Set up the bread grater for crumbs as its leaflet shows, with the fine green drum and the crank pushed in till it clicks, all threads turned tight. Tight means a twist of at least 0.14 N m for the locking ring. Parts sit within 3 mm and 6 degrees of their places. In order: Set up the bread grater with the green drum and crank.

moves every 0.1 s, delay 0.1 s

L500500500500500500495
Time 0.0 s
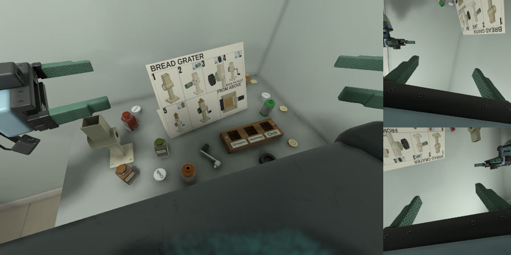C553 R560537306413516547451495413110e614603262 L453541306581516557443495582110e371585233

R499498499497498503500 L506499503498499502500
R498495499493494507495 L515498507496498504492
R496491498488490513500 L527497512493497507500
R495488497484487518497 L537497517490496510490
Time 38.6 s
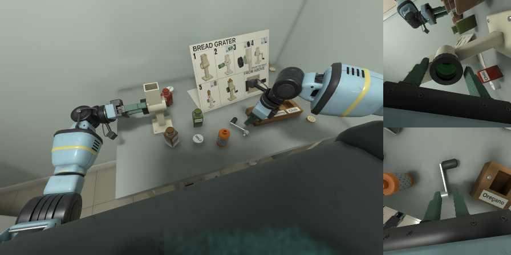C553 R553617345481597515561500579024e625551292 L451602350596501529483585551072e412603258

L500499500448500485500e498501500
L500500500448499485500
L500501500448500485500
L499499500449500485500
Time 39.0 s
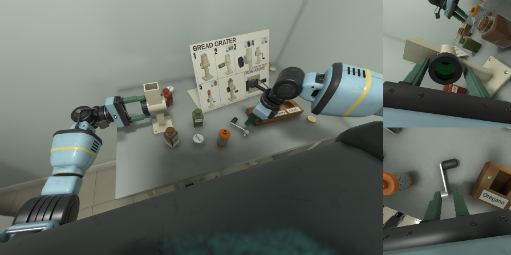C553 R553617345481597515561500579024e625550292 L451602350596501530507596475072e411602258

L500500500448500486500
L500501500448500486500e498499499
L500500500448500485500
L501500500448500485500
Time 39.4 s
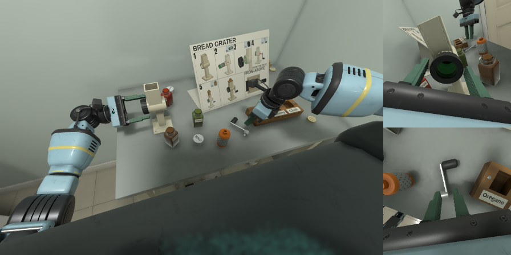C553 R553617345481597515561500579024e625550292 L451602350596501529525546415072e409601258

L500500500449499485500
L500500499449499485500
L500500499448500485500
L500499500448500485500e497496501
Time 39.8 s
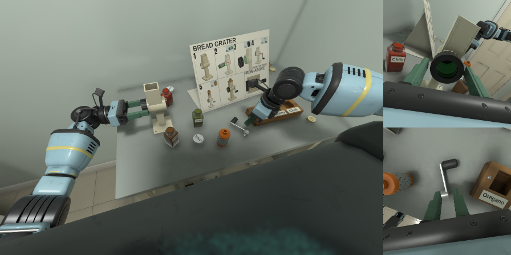C553 R553617345481597515561500579024e625550292 L451602350595501530528467410072e406601257

L499500501448500485500
L500501500449500485500
L500501500464500490500
L500500500485500496500
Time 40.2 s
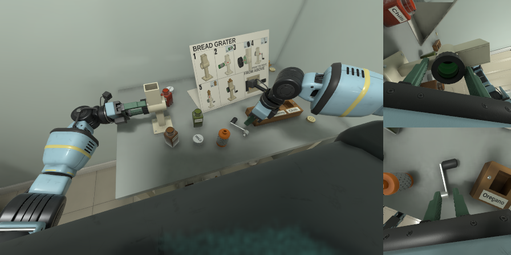C553 R553617345481597515561500579024e625551292 L451602350596501530514410459072e404599257

hold
L500500500500500500476
hold
hold
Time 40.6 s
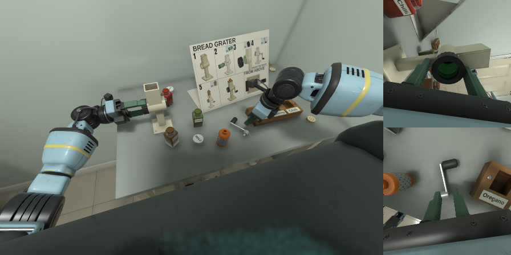C553 R553617345481597515561500579024e625551292 L451602350596501529512407465060e403599258

hold
L500501500501500500500
L500501500516500505500
L500501500537500511500
L500501500549500514500
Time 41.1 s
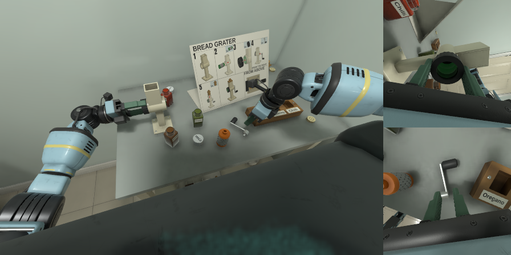C553 R553617345481597515561500579024e625551292 L451602350596501529515411456058e404599258

L500501500551500515500e508505501
L500501500551501515500
L500501500552501515500
L500501499552501515500
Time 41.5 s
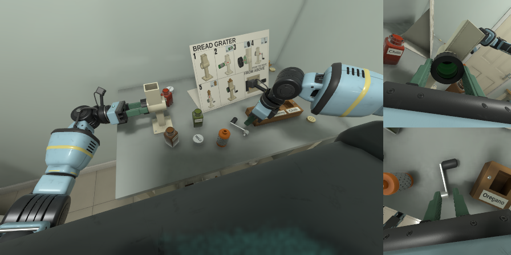C553 R553617345481597515561500579024e625551292 L451602350595501530529471409058e406601258

L500501499552501515500
L500501499552501515500
L500501499552501515500e507503501
L500501498551501515500
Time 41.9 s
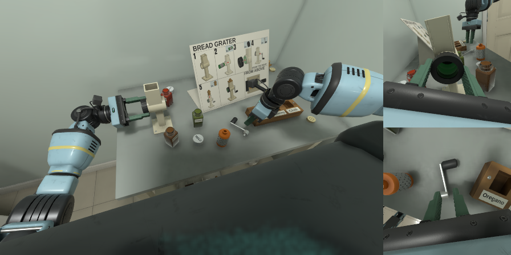C553 R553617345481597515561500579024e625551292 L451602351595501530526550418058e408601258

L501501498551501516500
L501501498552501516500
L501501498552501516500
L500502498552501516500
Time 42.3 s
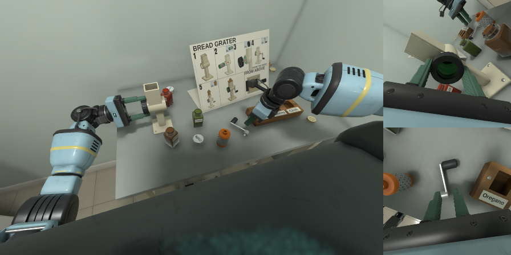C553 R553617345481597515561500579024e625550292 L452601350595500530506598479058e411602258

L500502498551501516500e506502501
L500502498551501516500
L501502498551500516500
L500503498552500516500
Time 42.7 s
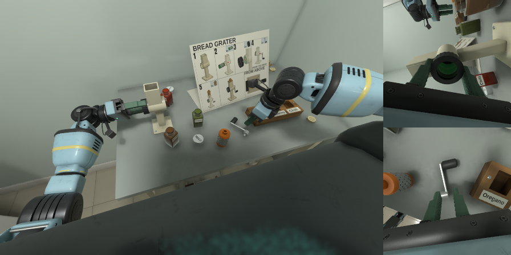C553 R553617345481597515561500579024e625550292 L452601350596500530483582554058e413603259

L500503498552500516500
L500503499551500516500
L500503499551500516500
L500503499552500516500e505502499
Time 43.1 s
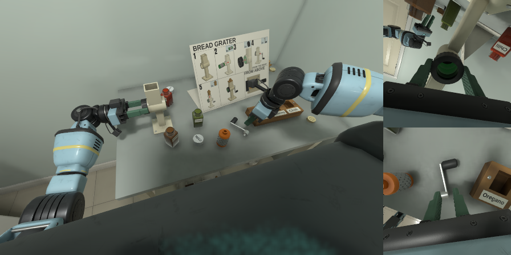C553 R553617345481597515561500579024e625550292 L452601350596500529471515595058e414603259

L500503499552500516500
L500503500551500516500
L500503500551500515500
L500503500552500515500
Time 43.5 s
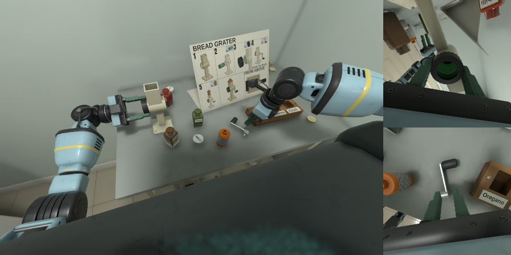C553 R553617345481597515561500579024e625550292 L452601350596501529478437575058e415603259

L500503500551499515500
L500502500536500510500e504502499
L499502500515500504500
L499502500504500501500
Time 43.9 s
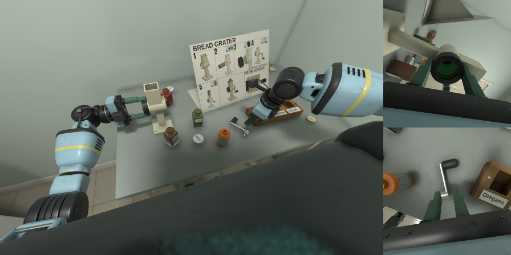C553 R553617345481597515561500579024e625550292 L452601350596501529496402517058e416603259

hold
L500500500500500500500
hold
hold
hold
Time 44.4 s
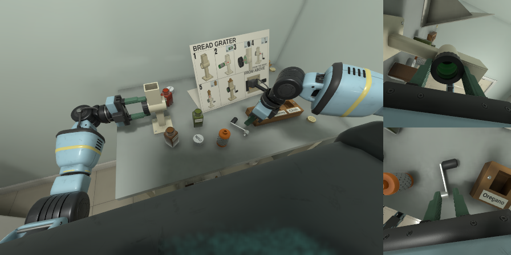C553 R553617345481597515561500579024e625550292 L452601350596501529497401514058e416604259

hold
L500500500500500500514
hold
hold
hold
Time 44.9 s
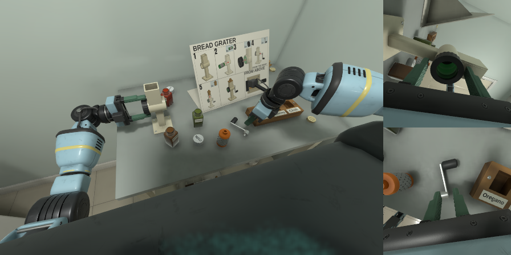C553 R553617345481597515561500579024e625550292 L452601350596501529497401514072e416604259

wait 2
R498511499500501500500
R496523498499502500500
R496528499499502500500
R496527500
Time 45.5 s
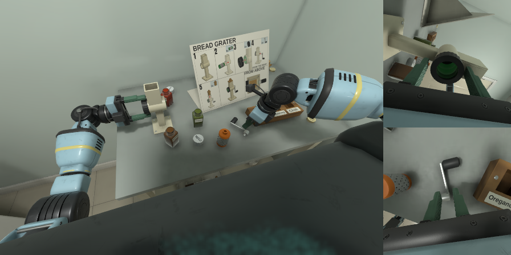C553 R552623344481597514563500578024e624552293 L452601350596501529497401514072e416604259

R496525501500501500500
R497520502
R497511501
R499504500
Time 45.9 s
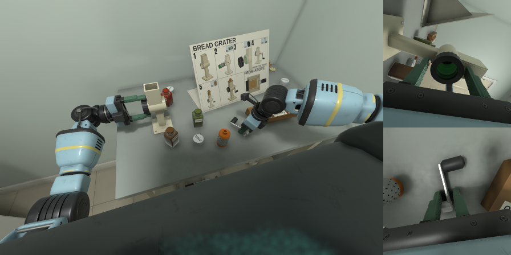C553 R551633345482597514563501577024e622556295 L452601350596501529497401514072e416604259

hold
R500501500500500500476
hold
hold
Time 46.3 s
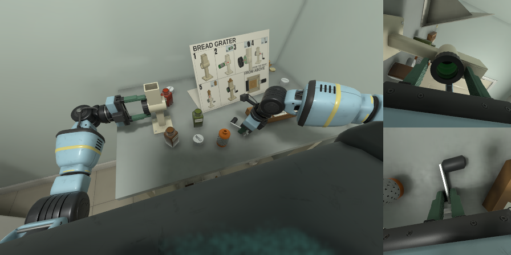C553 R550633345481597514563501577007e622556296 L452601350596501529497401514072e416604259

hold
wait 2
R501487501 L490501498
R500473502501501499500 L480501495
R494461507504503499500 L478499489
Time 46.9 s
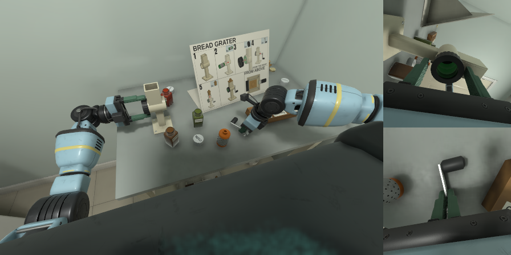C553 R551631345482597514563501577005e622556295 L451601350596501529497401514072e415604259

R487458513506505499500 L481499482
R478461523511509498500e487492517 L488501473
R471466531516514498500 L495501467
R464468531518515500500 L499501471
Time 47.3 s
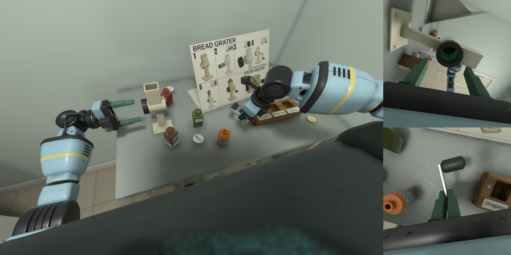C553 R545614351485595526570491571005e620552299 L443601342596502529497401514072e411607252

R460468527519513504500 L499500478
R456470521520512508500 L500500488
R453473516520511510500
R449479509519509513500e468509520
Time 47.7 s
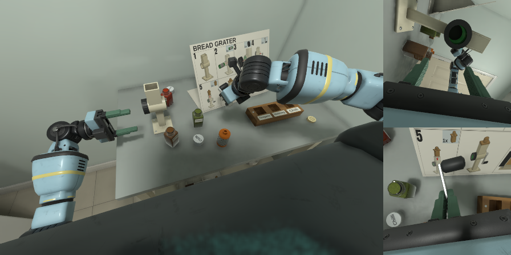C553 R528600363489583554584479550005e608553310 L443601332596501529497401514072e410613242

R446486502518507515500e466513518
R444494495517506517500e463521515
R444500490515504517500e461526512
R447505491513503515500e459526509
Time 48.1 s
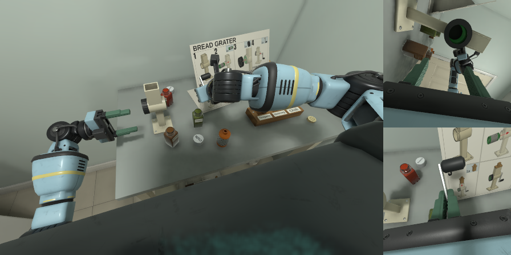C553 R505594364481562576593487534005e592559317 L443601332596501529497401514072e410613243

R451507496510502512500e459524506
R462507503506501507500e467516504
R475509506e476509503
R488506505e488503502
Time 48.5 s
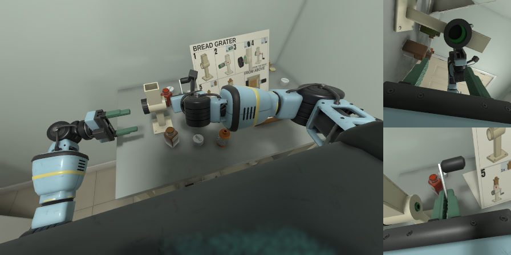C553 R484596362474547585596500529005e575569320 L443601332596501529497401514072e410613243

R497502502
hold
hold
R492499499499501501500
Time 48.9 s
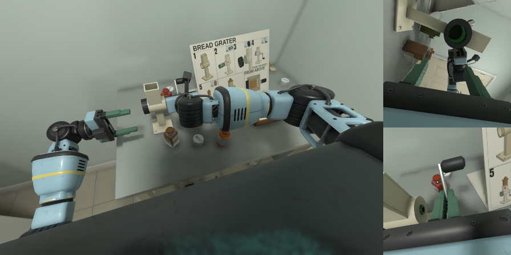C553 R481598363474546585596500529005e572569321 L443601332596501529497401514072e410613243

R485497499
R484498498
R487499497
R490500497 L500500500
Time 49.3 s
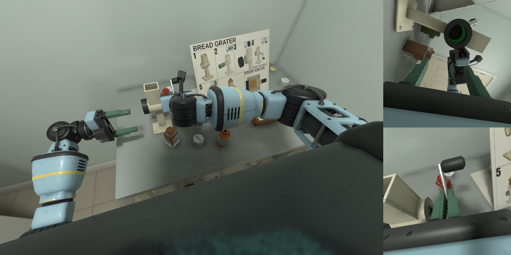C553 R476597363474547585596501528005e567570321 L443601332596501529497401514072e410613243

R493499498
R495499498
R498500499
hold
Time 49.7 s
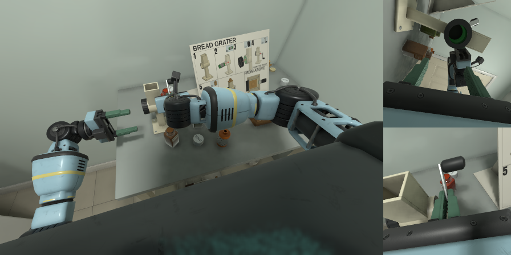C553 R472597361474547585596501529005e563571321 L443601332596501529497401514072e410613243

hold
R496500499
R490500497
R488499497e488498501
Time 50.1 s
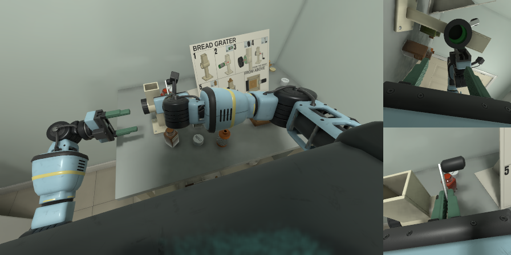C553 R471597361475547585596501528005e562571321 L443601332596501529497401514072e410613243

R484499495e487498501
R484499495e489500500
Re492501500
hold
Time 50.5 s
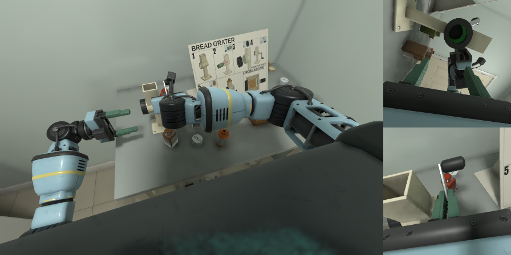C553 R470597361475547585596500528005e559570321 L442601332596502529497401514072e409613242

hold
R490499497
R495499498
R500499499
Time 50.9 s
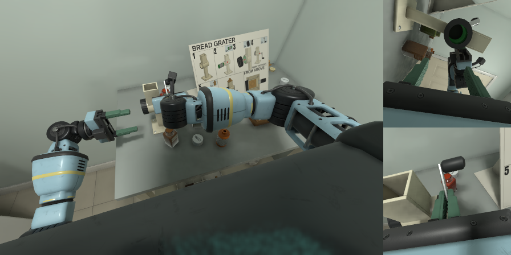C553 R471597361475547585596500528005e560570321 L442601332596501529497401514072e409613242

R504499501
R504500501500500501500
hold
hold
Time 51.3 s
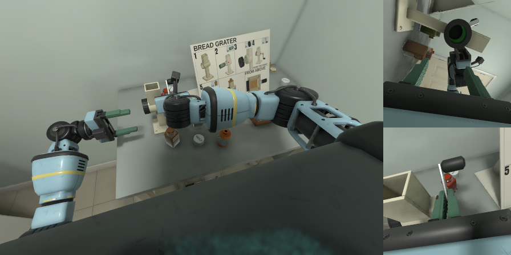C553 R472597361474547584596501529005e563571321 L443601332596501529497401514072e410613243

R501500500
R500500500500500500510
R500500500500500500508
hold
hold
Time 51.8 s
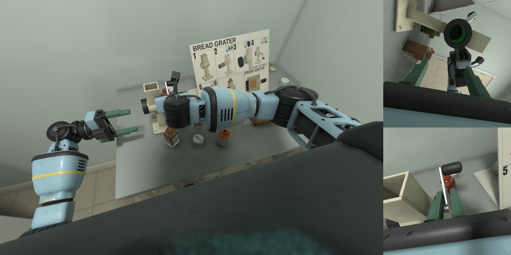C553 R472597362474547584596501528014e563571321 L443601332596501529497401514072e410613243

R499499499
R501495492
R504488483500500500522e503494501
R511482476e508492502
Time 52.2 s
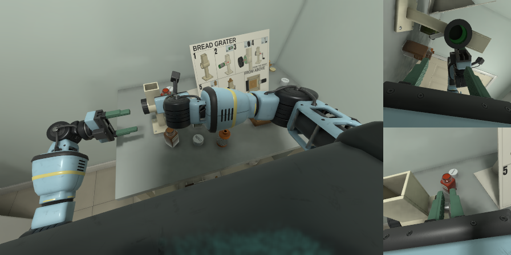C553 R473596360474547585596501528013e563571321 L443601332596501529497401514072e410613242

R516480473500500500531e512493501
R515483475e512495500
R513486483
R508495493
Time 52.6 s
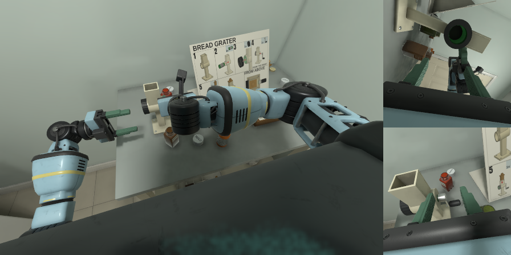C553 R479589351474547585596501528052e567568322 L443601332596501529497401514072e410613243

hold
hold
hold
R499498498497495496500
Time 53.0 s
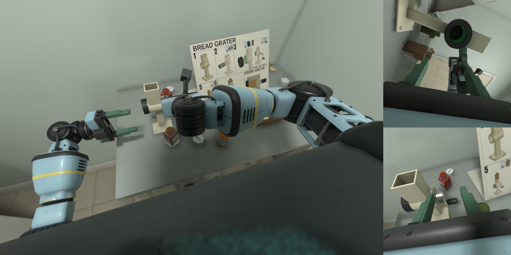C553 R481587349474547584596501529052e569567322 L443602332596501529497401514072e410613243

R498496497495490492504
R497494496492484487500
R497495495489479483503
R497497497489476482500
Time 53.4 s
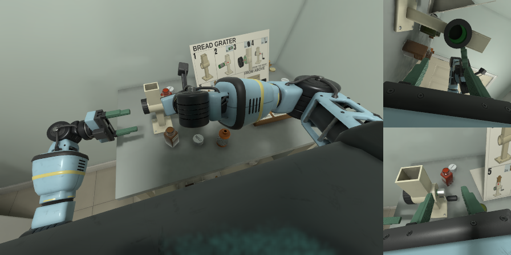C553 R480586348469556577590492542056e572563323 L443601332596501529497401514072e410613243

R499503500489474483503e515477501
R501510504489472485500
R503516508490471487503
R505520511491470488500
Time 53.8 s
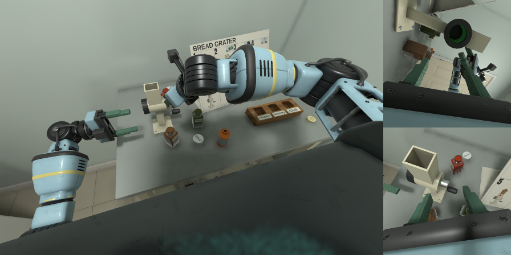C553 R479587348460576552563481576062e578553323 L443601332596501529497401514072e410613243

R506522513491470490500
R506524514491469492500
R506525514491469494500
R506524514492470495500
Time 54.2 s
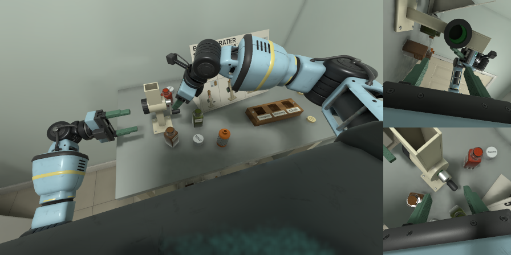C553 R482597353456588520519487597065e580553323 L443602332596501529497401514072e410613243

R507523513493472497500
R506519510495478498500
R504513507497485499500
R502505503498492499500
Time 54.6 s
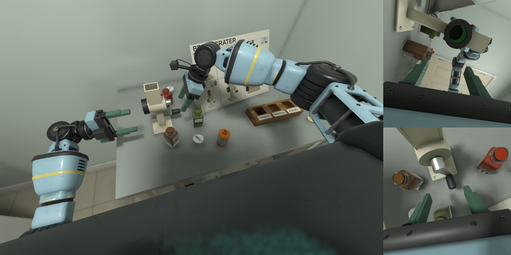C553 R484606359458590493479498598065e574558323 L443602332596501529497401514072e410613243

R501502500
R500500500
hold
R499502500
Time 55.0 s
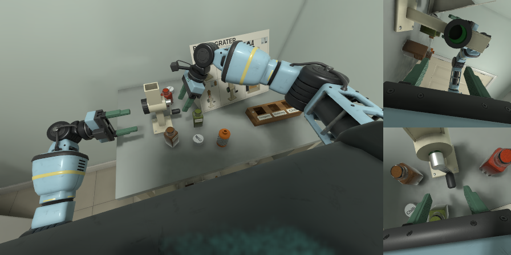C553 R485608359459590488472500596065e571558324 L443601332596501529497401514072e410613243

R496509499
R493518497
R490523496
R489524496e491508500
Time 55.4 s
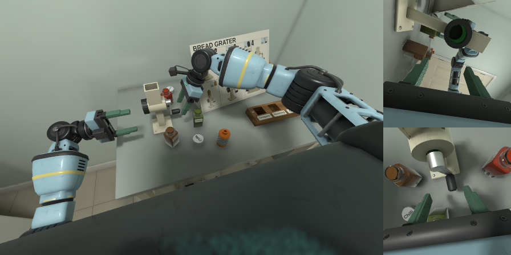C553 R482613359459590488472500596065e570560324 L443602332596501529497401514072e410613243

R490522496
R492518497
R496511498
hold
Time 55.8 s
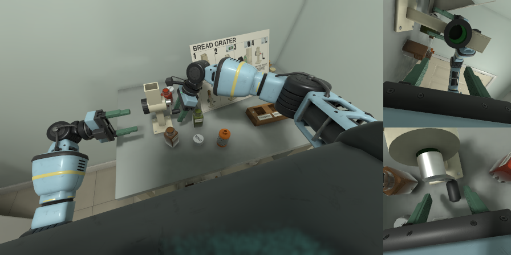C553 R478622357459590488472500596065e566564323 L443601332596501529497401514072e410613243

hold
R500499500500500500460
R500500500500500500460
R500500500500500500463
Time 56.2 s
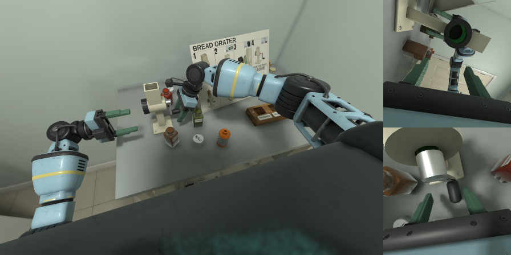C553 R478622357459590488472500596053e566564323 L443601332596501529497401514072e410613243

hold
hold
hold
hold
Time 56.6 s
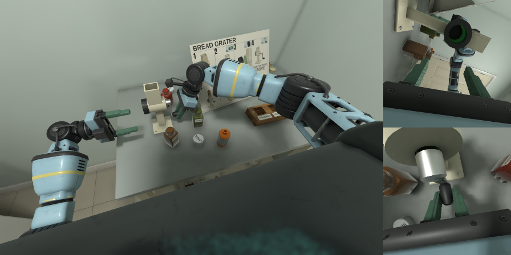C553 R478622357459590488472500596023e566565323 L443601332596501529497401514072e410613243

hold
R500500500500500500521
hold
hold
hold
